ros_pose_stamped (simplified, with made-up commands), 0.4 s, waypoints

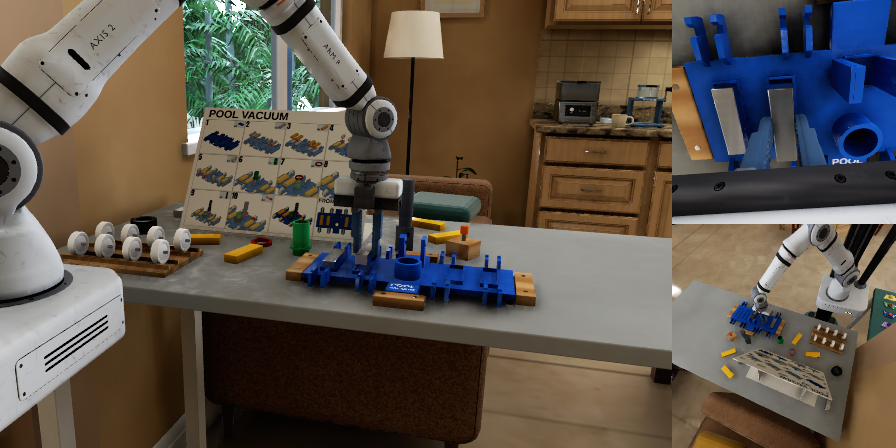R 425 -422 876, 0 0 -100, -5 -100 0, 22. Base. Camera -575 -564 1169, 95 19 -24, 20 -98 2
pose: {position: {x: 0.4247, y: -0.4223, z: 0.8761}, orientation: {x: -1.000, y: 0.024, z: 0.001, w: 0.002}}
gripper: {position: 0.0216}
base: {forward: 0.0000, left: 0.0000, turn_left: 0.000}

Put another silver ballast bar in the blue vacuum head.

pose: {position: {x: 0.4252, y: -0.4224, z: 0.8716}, orientation: {x: -1.000, y: 0.024, z: 0.000, w: 0.000}}
gripper: {position: 0.0095}
